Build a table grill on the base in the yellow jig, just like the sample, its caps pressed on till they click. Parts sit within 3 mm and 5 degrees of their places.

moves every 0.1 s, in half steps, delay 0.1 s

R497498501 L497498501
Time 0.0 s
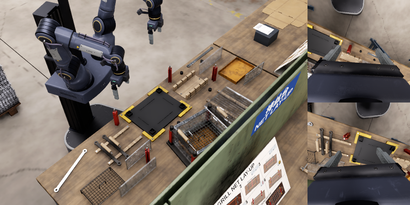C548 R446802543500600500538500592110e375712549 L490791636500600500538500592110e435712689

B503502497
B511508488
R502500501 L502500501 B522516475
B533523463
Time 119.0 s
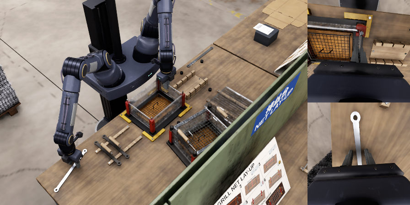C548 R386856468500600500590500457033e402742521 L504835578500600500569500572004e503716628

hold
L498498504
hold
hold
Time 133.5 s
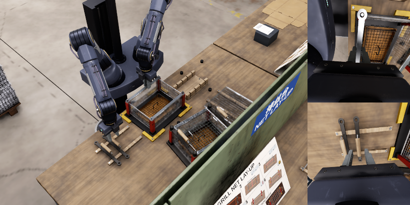C548 R436835492500600500570500571036e412720542 L477826572500600500572500430016e500716627

R499562502 L499500502
R499568502
R498566504
R499546502
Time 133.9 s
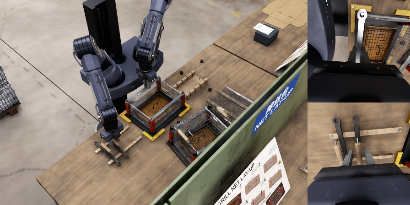C548 R436849492500600500570500571036e416727534 L477826572500600500572500430016e500716627

R499528502
hold
hold
R501498503
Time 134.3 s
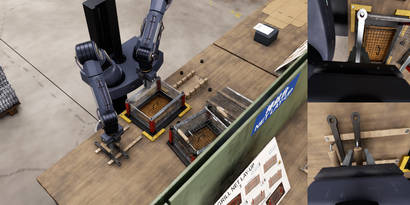C548 R435853492500600500570500571036e417729532 L477826572500600500572500430016e500716627

R501498503500498500464 L500500504500500500515
hold
hold
hold
hold
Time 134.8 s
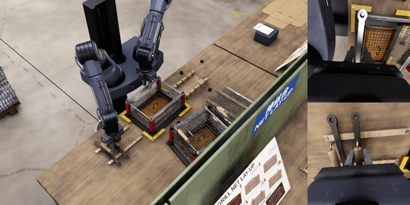C548 R436853492500600500569500572016e417729532 L477826572500600500572500431031e500716627

hold
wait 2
R499486502 L501488503500496500500
R501468503 L502474505500494500500
R505442509 L510458513500486500500
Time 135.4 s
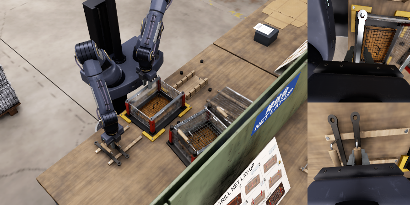C548 R436850492500600500569500572016e416727533 L477824572500600500573500432031e500715628

R509422515 L519452523500480500510
R519408523 L535458536500472500500
R529406534 L550470551500466500500
R543414548499500502500 L564486565500464500500
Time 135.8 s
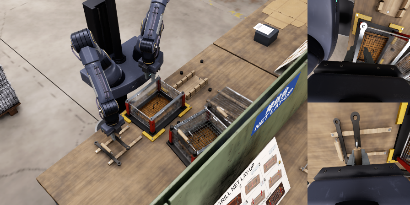C548 R440832497500600500569500572016e411718546 L484815580500600500586500448036e503711641

R553428561 L572500573500464500500
R564442572500498500500 L580510578500462500500
R568458578 L580514578500464500500
R571470581 L578516578500466500500
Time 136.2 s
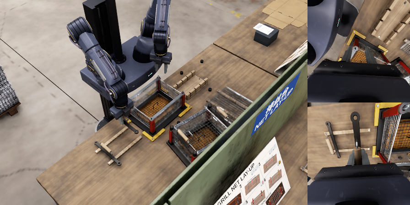C548 R453819511500600500569501573016e408714555 L501817595499600500596501473041e506710657

R575476581 L579516580501464498500
R574478582 L579514580501464498500
R575478585 L581514581500464500500
R575478585 L579516580500464500500
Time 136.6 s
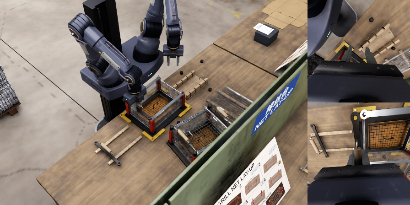C548 R469815528499600499569501572016e411712558 L518820612499600499600501500041e507711671

R575478585 L579516580501464498500
R575478585 L582516579503464499500
R575478585500498500500 L582514579503464499500
R575478581 L580514578501464498500
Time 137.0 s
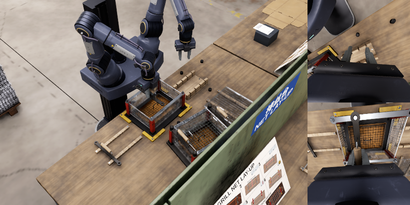C548 R485811546499600499569501573016e419712560 L535824629499600500596501527041e506711678

R574480582 L580516578501464498500
R572486582 L579518576501466498500
R571494579 L576522572501464498500
R561512568 L567534564501464498500
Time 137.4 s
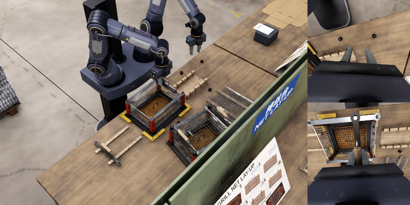C548 R501808564499600499568501573016e432713563 L552828646499600499586501552041e508712676

R548530557 L553546554503466499500
R532542537 L536556539503470499500
R516544519501502498500 L523556523501476498500
R503532508 L511546511501484498500
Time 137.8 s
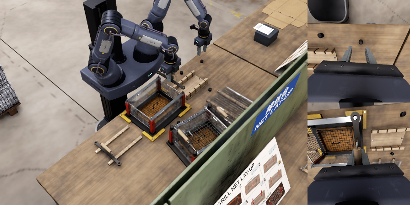C548 R510816573499600499569501573016e444716565 L561840655499600500572501570041e520715667

R497518501499502497500 L500530504
L497514501498498499500
hold
hold
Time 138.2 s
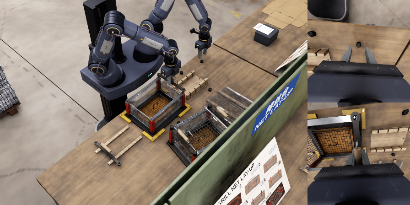C548 R510819573500600499569501572016e445716566 L562844655499600499569501572041e524717665

R497498501
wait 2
R496498498 L496498498
R494498498 L495498496e498498488
Le498498488
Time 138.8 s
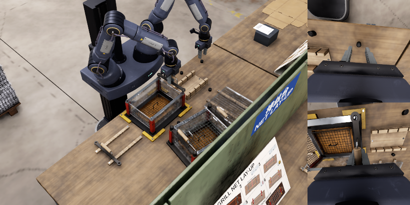C548 R509819573500600499569501572016e445716566 L562844655499600499569501572041e524717664

R496498498
L497498501
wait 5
R497500501
R496502500502500501500
R496506500
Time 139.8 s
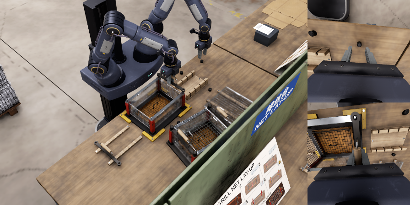C548 R509819573500600499569501572016e445716565 L562844655499600499570501572041e524717663

R496510500
R496514500
R496514500
R496512500
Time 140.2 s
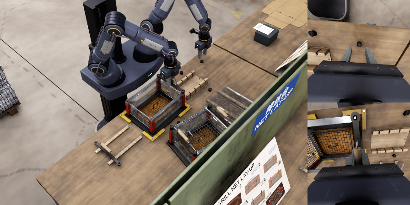C548 R509822573500600500569500572016e446717565 L562844655499600499570501572041e524717663

R497508501
R498504499
hold
hold
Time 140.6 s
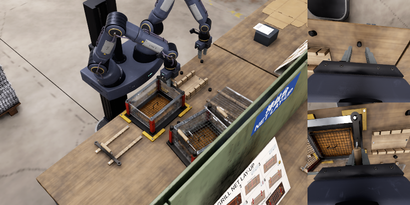C548 R509824573500600500569500572016e447718565 L562844655499600499570501572041e524717663

hold
R497498501 L497510501501500498500
R497500501 L499522502
L499540502
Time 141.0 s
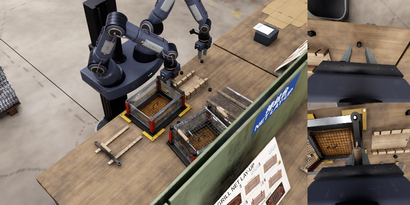C548 R509824573500600500569500572016e447718565 L562847655500600500570500572041e526718662

R498500499 L500550500
L499544502503500499500
L497528501
L497510501
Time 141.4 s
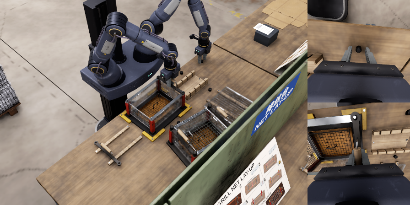C548 R509824573500600500569500572016e447718565 L562856655500600501570499572041e534724658

hold
L498498499
R496502500499500502515 L498498499500500500460
hold
hold
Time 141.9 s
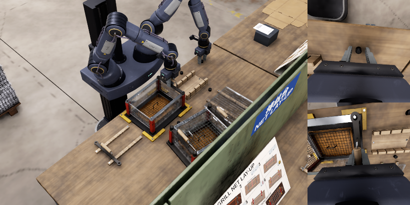C548 R509824573499600500569501572016e448718565 L562856655500600501569499572041e535724658

hold
hold
hold
hold
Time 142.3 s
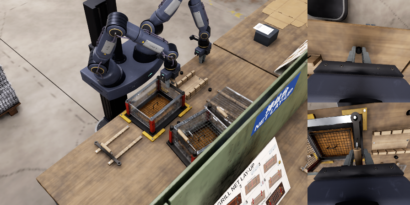C548 R509825573499600500569501572031e448718565 L562856655500600501569499572018e534724658

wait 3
R497488501 L496486498
R497472501 L493472495
R497450501 L482456486
R496432498 L469446474
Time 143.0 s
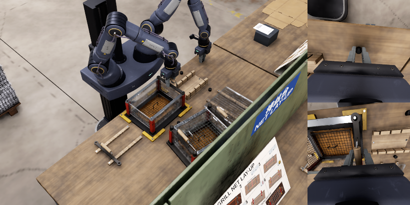C548 R509821573499600500569501572031e445716566 L561852654500600501570499572018e529720659

R492416494 L454440459
R486410488 L440444447
R470418473 L431452437
R455434456501500498505 L425456430
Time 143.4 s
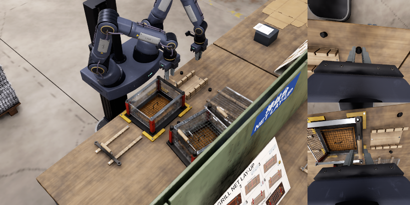C548 R508805572499600500569501572031e437713566 L553842646501600501570499572018e518714661

R442464437 L421460429497502501500
R431490426 L419460428
R427514425 L421460429
R424528421 L420460426
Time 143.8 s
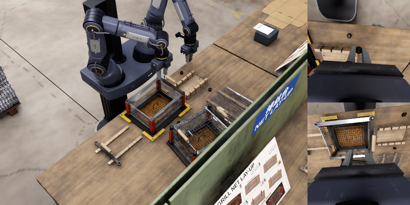C548 R494797557500600500569500572036e419711562 L535832629501600500570500571018e506710667

R426532422 L423462429
R424532421 L421462429
R427532425 L423462429
R426532422 L422462427
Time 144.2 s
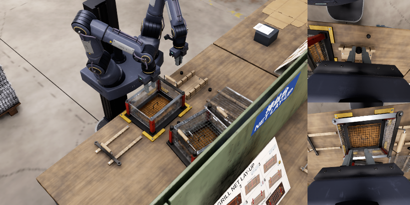C548 R478804540500600500569500572036e410711561 L518824614501600500570499571018e502709666

R424534421 L421462429
R426532422498502499500 L423462429
R426534422 L426466433
R424532421 L433474438
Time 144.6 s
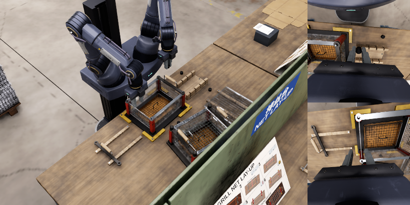C548 R463812523501600500570500572036e406712559 L502816598501600500570499571018e498708658

R426532422 L448486453
R426532422 L464494468
R426534422 L480502485
R427532425 L494508498
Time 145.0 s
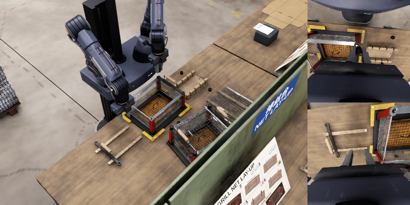C548 R447819505501600500570499571036e407714554 L492813589500600500570500571018e494708652

R428532427
R430532428
R443534440500500500500 L499498502
R451536450
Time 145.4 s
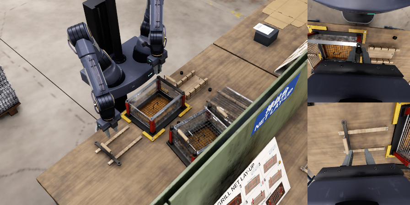C548 R432827489501600500570499571036e409719544 L492814589500600500570500571018e494708651

R470528468
R485520485
hold
R499500502
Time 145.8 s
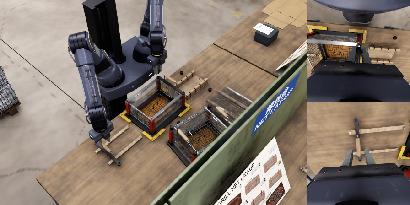C548 R426833483501600501570499572036e410722539 L492814588500600500570500571018e494708651

hold
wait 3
R503496503 L502500505
L501502507
hold
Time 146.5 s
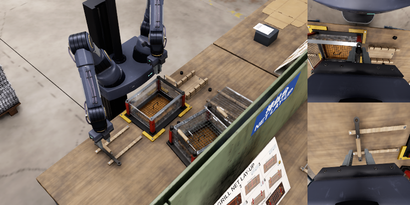C548 R426833483501600500570499571036e410722540 L492814589500600500570500571018e494708651

R500498504
L501498503
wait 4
L499500502
L500502500
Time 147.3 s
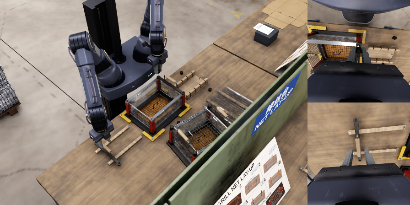C548 R426833483501600500570499571036e410722540 L492814589500600500570500571018e494708651

L500508500
L502514501
L502520501
L502522501
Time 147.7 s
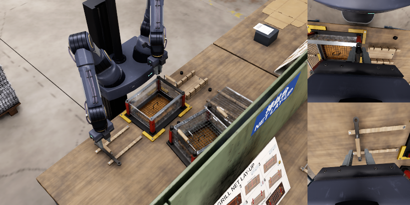C548 R426833483501600500570499571036e410722540 L493817588500600500570500571018e494708648

L499520502
L499516502
L501510503
L500506504
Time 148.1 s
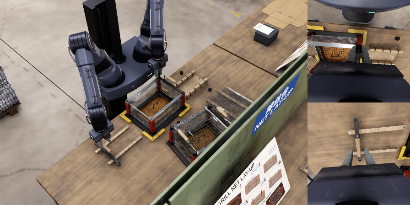C548 R426833483501600500570499571036e410722540 L493821588500600500570500571018e494709646

hold
hold
hold
L499498502500500500510
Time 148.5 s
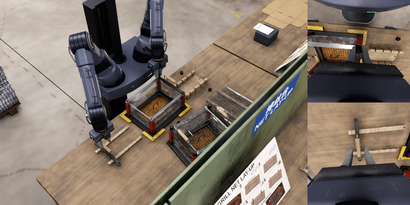C548 R426833483501600500570499571036e410722540 L493822588500600500570500571018e493709645

L499498502500500500508
hold
hold
hold
L501500503
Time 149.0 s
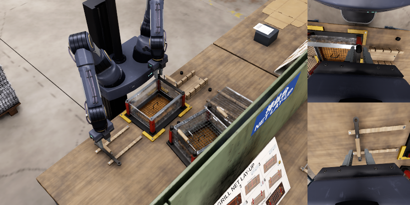C548 R426833483501600500570499571036e410722540 L493822588500600500570500571026e493709645

R499500502
R499508502 L501496503
R500520500 L499490502
R500542500 L499484502
R500562500 L501482503
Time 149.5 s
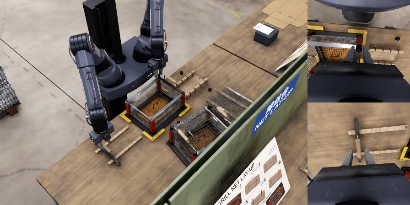C548 R426838482501600500570499571036e411724537 L493820588500600500570500571026e494709646

R499570502 L501484503
R498564504 L499488502
R501544503
R501526503
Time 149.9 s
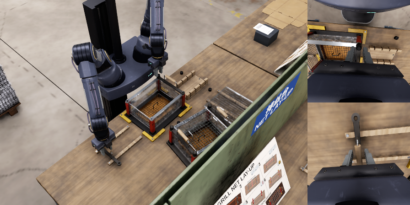C548 R426851482500600501570499571036e414731529 L493817588500600500570500571026e494708648

R501510503
hold
R499498502
R499496502499500502465 L501498503500500500481
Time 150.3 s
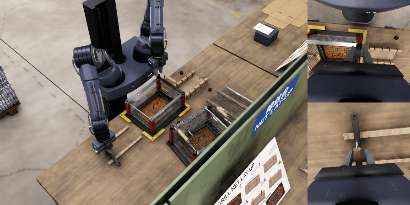C548 R426853483501600500570499571036e414732528 L493817588500600500570500571026e494708648

hold
hold
hold
hold
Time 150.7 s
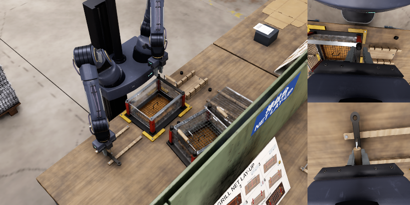C548 R426853483500600500570500571016e415732529 L493817588500600500570500571015e494708648

hold
hold
L500502504
L500506504
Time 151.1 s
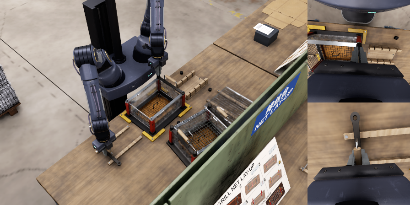C548 R426853483500600500570500571016e415732529 L493817588500600500570500571004e494708648

L499508502
L499506502
hold
hold
L499506502
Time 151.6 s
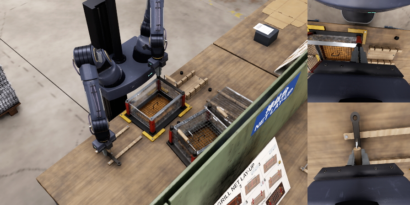C548 R426853483500600500570500571016e415732529 L493819588500600500570500571004e494708647

L499510502
L500514504
L500518504
hold
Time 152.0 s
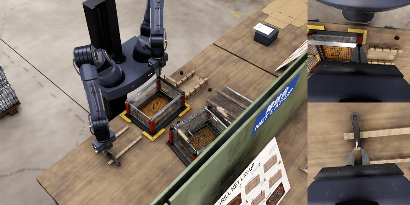C548 R426853483500600500570500571016e415732528 L493819588500600500570500571004e494708647

hold
R501484503 L500490504
R503466503 L505462504
R508440512498498499500 L516428502
R516420524 L533414505500500500536
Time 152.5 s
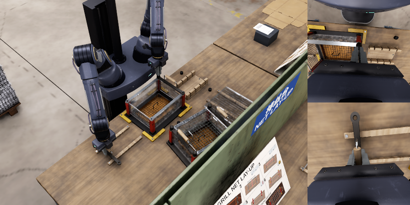C548 R427849483500600500570500572016e414728533 L494814588500600500570500571004e495708653

R531416541 L560436507
R544424555 L586470507
R557438567502498501500 L599506506
R564452576 L602532505e514504471
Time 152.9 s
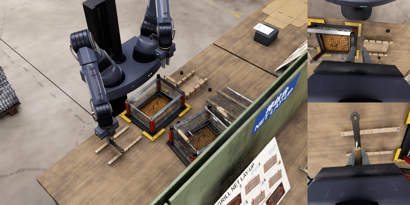C548 R433833490500600499569501572016e412720543 L505803589500600500570500571028e499708658

R568460582 L602546505e516506457
R571462585500498500500 L603550508
R569464585 L600552509
R570466583501498498500 L599552506498498499500
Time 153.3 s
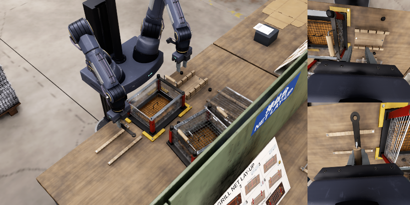C548 R449823509500600499568501573016e409714555 L530813590500600501570500571040e505711647

R569466580 L599550506
R562470575 L597550505
R550482562 L600554504
R536496545500502500500 L595558505
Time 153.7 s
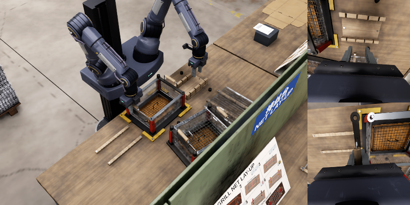C548 R463817526500600499568500574016e409712559 L552824591499600500570500572040e516717637

R518504525 L576566503
R506506511500502500500 L557574504
R501504503 L529566503
L510546502
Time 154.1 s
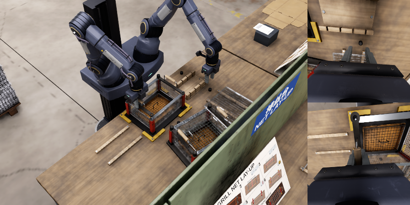C548 R467818530500600499569501573016e411712559 L567839591499600500570500572040e527726629

R497498501 L502522501
hold
L497500501
hold
